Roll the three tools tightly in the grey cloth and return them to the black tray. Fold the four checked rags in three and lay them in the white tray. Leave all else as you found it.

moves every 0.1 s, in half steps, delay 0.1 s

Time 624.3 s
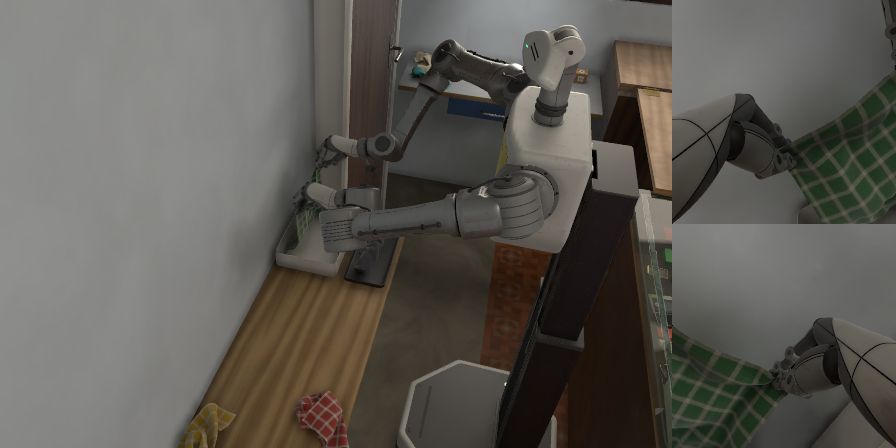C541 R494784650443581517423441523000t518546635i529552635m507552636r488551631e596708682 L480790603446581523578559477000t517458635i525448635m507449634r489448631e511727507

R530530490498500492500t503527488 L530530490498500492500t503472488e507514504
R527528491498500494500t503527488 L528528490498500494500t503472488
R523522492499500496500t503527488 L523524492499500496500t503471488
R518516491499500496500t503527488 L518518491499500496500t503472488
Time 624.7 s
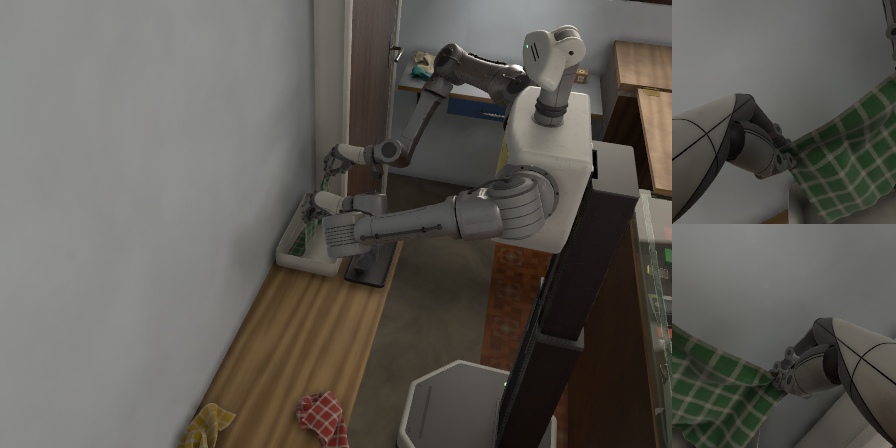C541 R500791648447584515420445524000t518546635i529552635m507552636r488551631e598711682 L487797601450584522580555476000t517458635i525448635m507449634r489448631e512731507

R513510493t503527488e493504496 L511508493t503472488
Rt503527488 L505502495t503472488
Rt503527488 Lt503472488
Rt503527488 Lt503472488
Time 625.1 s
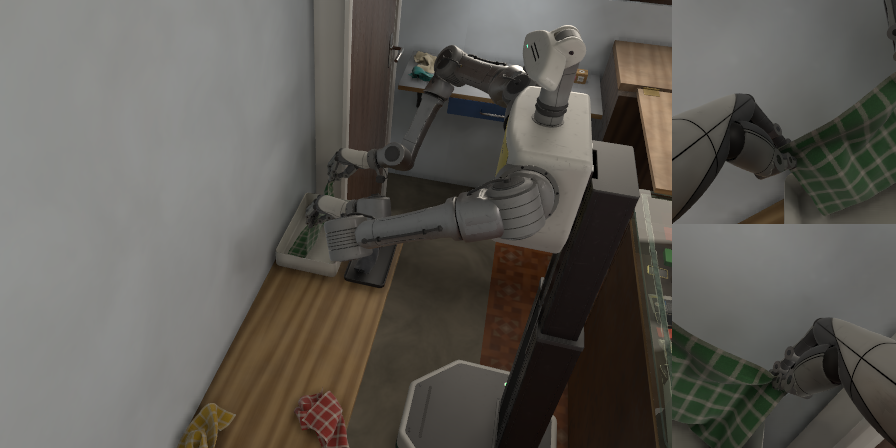C541 R503794647449585515419447524000t518546635i529552635m507552636r488551631e598712682 L489800600451585522581553476000t517458635i525448635m507449634r489448631e513733506

Rt503527488 Lt503472488
Rt503527488 Lt503472488
Rt503527488 Lt503472488
Rt503527488 Lt503472488
Rt503527488 Lt503472488
Rt503527488 Lt503472488
Rt503527488 Lt503472488
R498492499502498499500t503527488 L498494499t503472488
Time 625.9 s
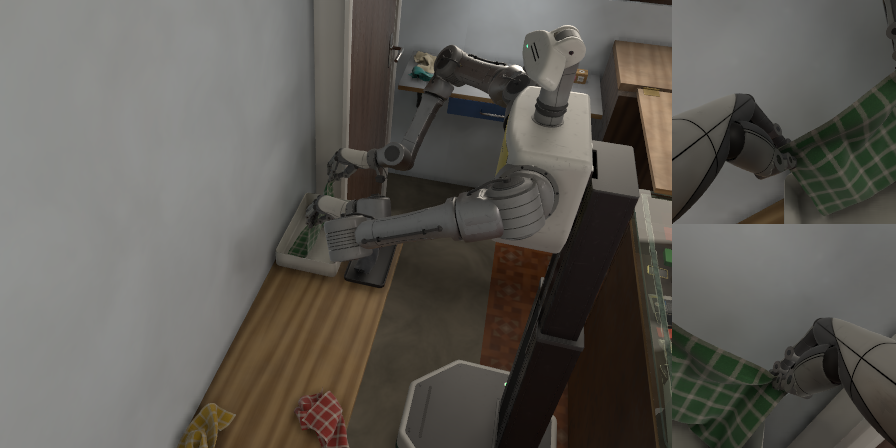C541 R503794647449585515419447524000t518546635i529552635m507552636r488551631e598712682 L489800600451585522581553476000t517458635i525448635m507449634r489448631e513733506

R490482501503496497500t503527488 L490482501499500498500t503472488
R482470503505492497500t503527488 L480470503499500496500t503472488
R474462505507488496500t503527488 L474460505499500496500t503472488e484466502
R470458506507484494500t503527488 L472456505t503472488
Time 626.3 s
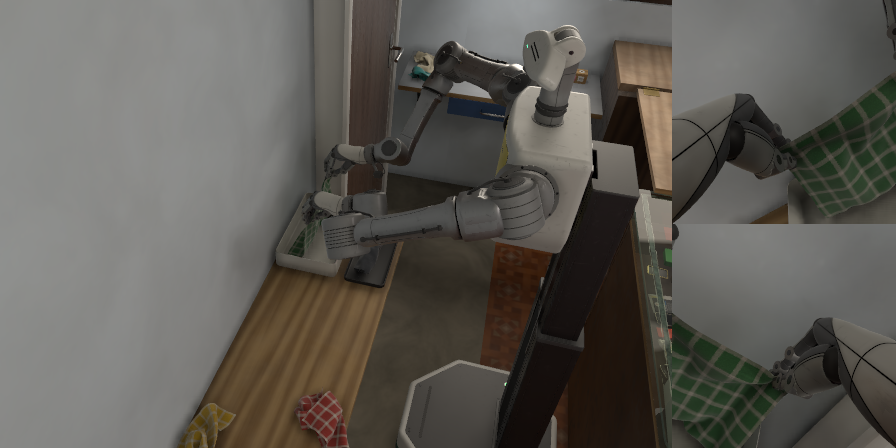C541 R500790648450585515417448519000t518546635i529552635m507552636r488551631e598709683 L486796601453586521582551476000t517458635i525448635m507449634r489448631e512731506

R470460506507484494500t503527488 L472458505499500498500t503472488
R471462508507486496500t503527488 L474462505t503472488
R471466508508488498500t503527488e487470499 L476464504t503472488
R470468506508486498500t503527488e482472496 L476468504t503472488
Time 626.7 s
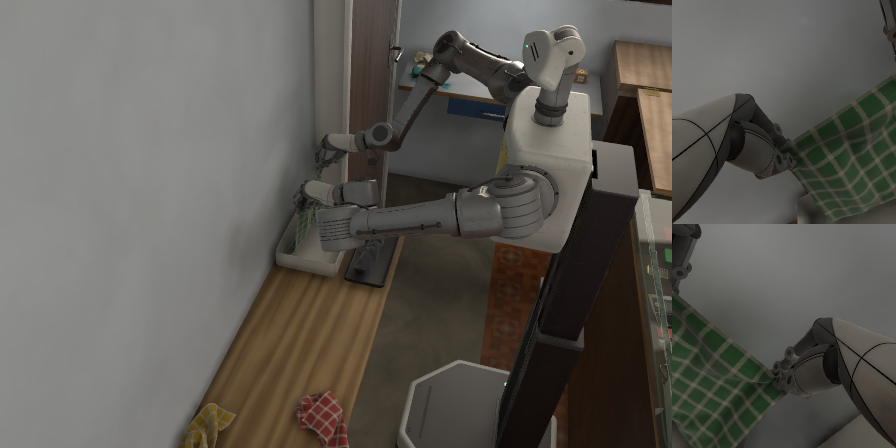C541 R493782650452586514413450506000t518546635i529552635m507552637r488551631e597701684 L480788603454586521583550476000t517458635i525448635m507449634r489448631e509724505

R472472505508486498500t503527488 L476472504t503472488
R477474506506488498500t503527488 L478474504t503472488
R482478503504492499500t503526488 L484480502t503472488e495482505
R488484501504494499500t503526488 L492486500500500500500t503472488
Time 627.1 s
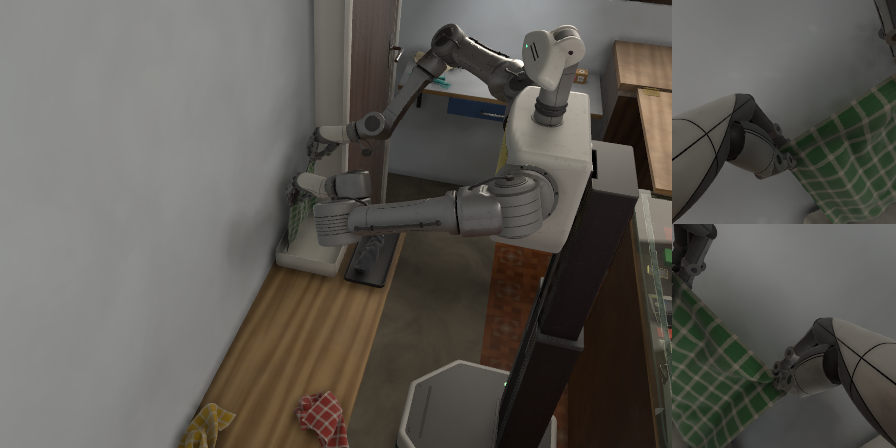C541 R487777652452586514413452496000t518546635i529552635m507552637r488551631e595696684 L475782605454586521583550476000t517458635i525448635m507449634r489448631e507720505

Rt503526488 L498492499t503472488
Rt503526488 Lt503472488
R501498498t503526488 Lt503472488
Rt503526488 Lt503472488
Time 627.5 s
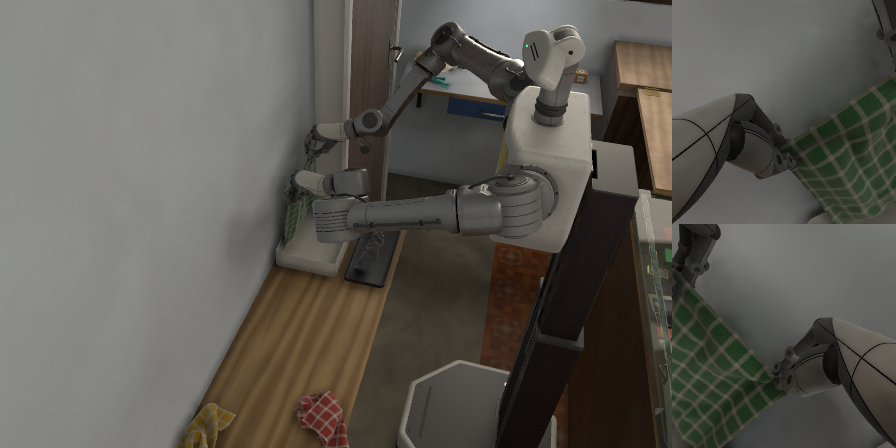C541 R486776652452586514412452493000t518546635i529552635m507552637r488551631e594695683 L474781605454586521583550476000t517458635i525448635m507449634r489448631e507718506

Rt503526488 Lt503472488
Rt503526488 Lt503472488
Rt503526488 Lt503472488
Rt503526488 Lt503472488
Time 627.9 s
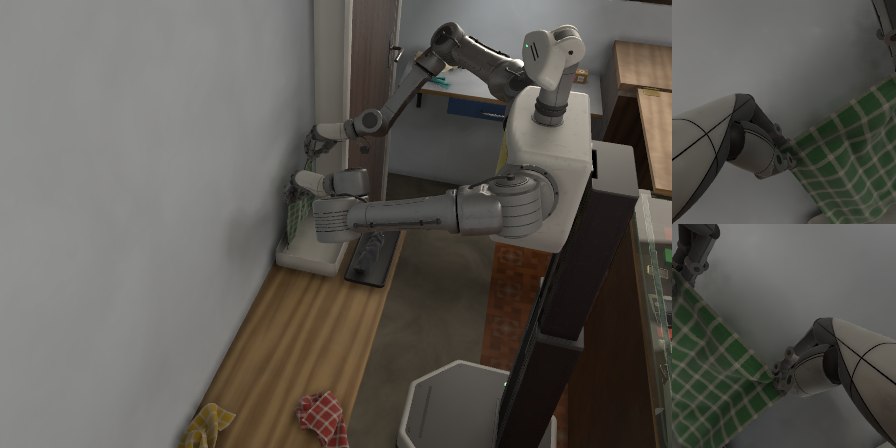C541 R485776652452586514412452494000t518546635i529552635m507552637r488551631e594695683 L474781605454586521583550476000t517458635i525448635m507449634r489448631e507718506

Rt503526488 Lt503472488
Rt503526488 Lt503472488
Rt503526488 Lt503472488
Rt503526488 Lt503472488
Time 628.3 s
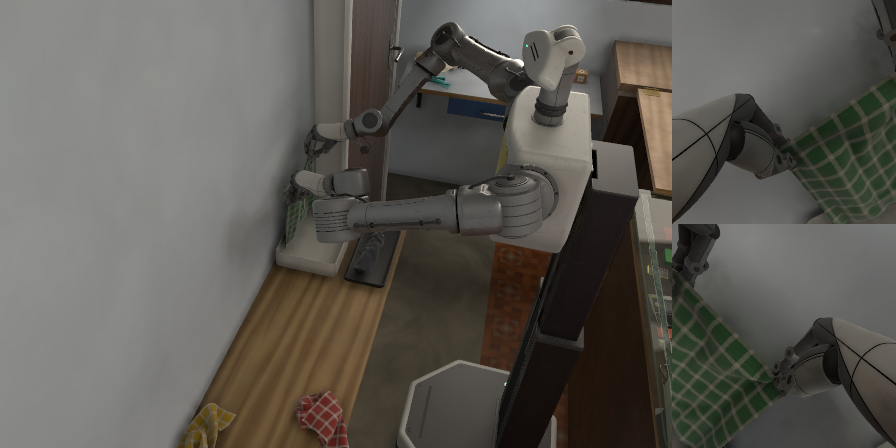C541 R485776652452586514412452494000t518546635i529552635m507552637r488551631e594695683 L474781605454586521583550476000t517458635i525448635m507449634r489448631e507718506

Rt503526488 Lt503472488
Rt503526488 Lt503472488
Rt503526488 Lt503472488
Rt503526488 Lt503472488
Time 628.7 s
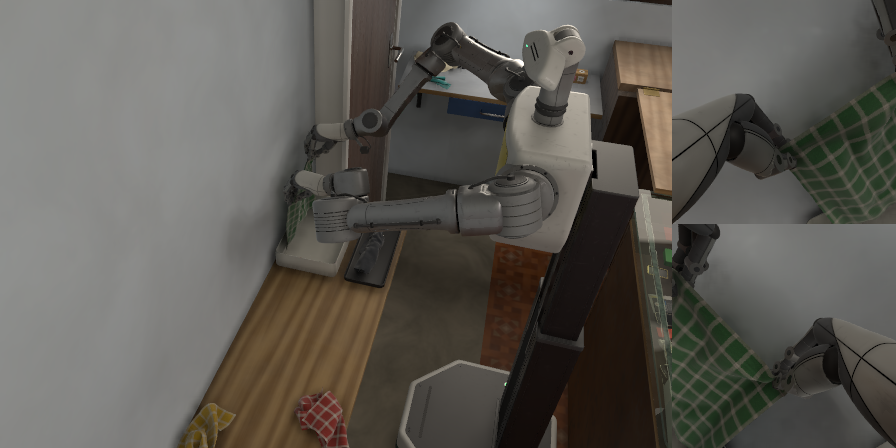C541 R485776652452586514412452494000t518546635i529552635m507552637r488551631e594695683 L474781605454586521583550476000t517458635i525448635m507449634r489448631e507718506

Rt503526488 Lt503472488
Rt503526488 Lt503472488
Rt503526488 Lt503472488
R501502498500502500500t503526488 Lt503472488
R501510498498504501500t503526488 L503500495t503472488
R501518498t503526488 L503502495t503472488
R501522498499502502500t503526488 L505504497t503472488
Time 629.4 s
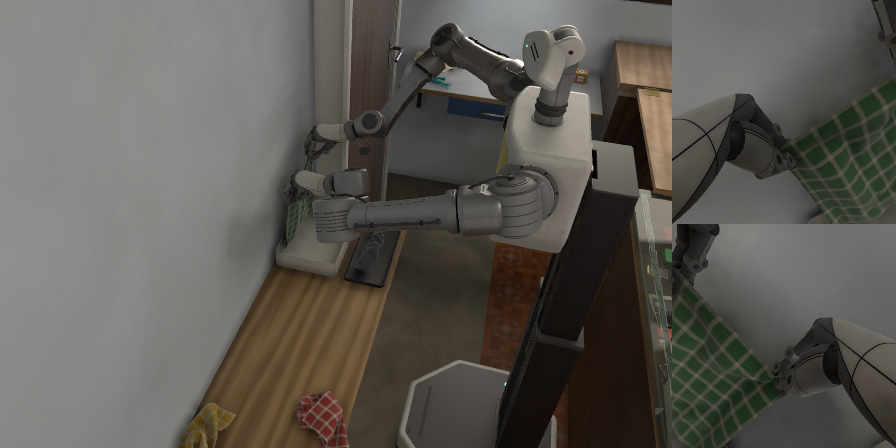C541 R485777652452587514412452495000t518546635i529552635m507552637r488551631e594696683 L474781605454586521583550476000t517458635i525448635m507449634r489448631e507718506

R505524497t503526488 L509510496t503472488
R511522495500502500500t503526488 L513514494t503472488
R515520494t503526488e497516497 L517518493t503472488
R520520491t503526488e497516497 L520524491t503472488
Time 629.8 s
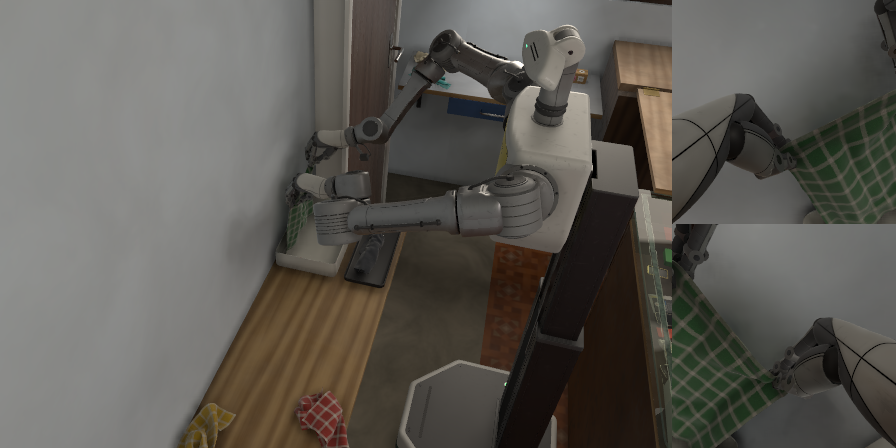C541 R486783652452586514413452497000t518546635i529552635m507552637r488551631e594701683 L475784604454586521583550475000t517458635i525448635m507449634r489448631e507720506

R524524489t503526488e499514498 L524526489t503472488
R528526488t503526488 L528528490t503472488
R532530487t503526488 L532530489t503472488
R534532489t503526488 L536532488t503472488e511522503
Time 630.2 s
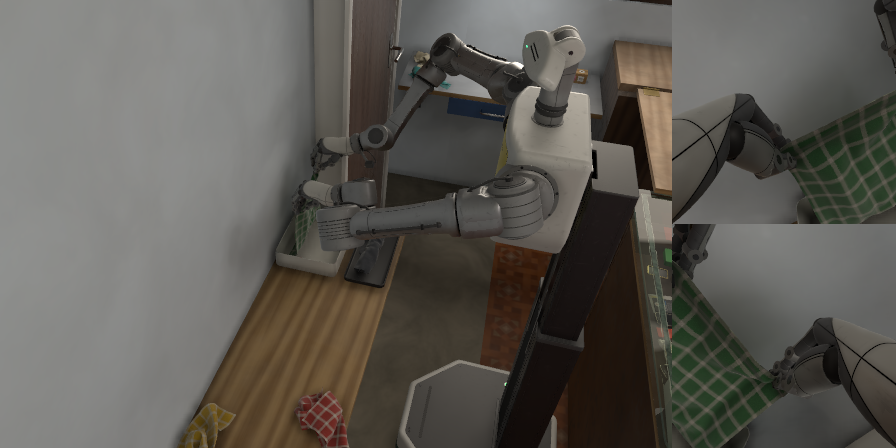C541 R492789650452586515413452497000t518546635i529552635m507552637r488551631e596705683 L481791603454586521583550476000t517458635i525448635m507449634r489448631e510726505

R536532488t503526488 L536532488t503472488e512522505
R534530487t503526488 L534532489t503472488e513524503
R528526488t503526488 L528526488t503472488
R523518492t503526488 L523518492t503472488
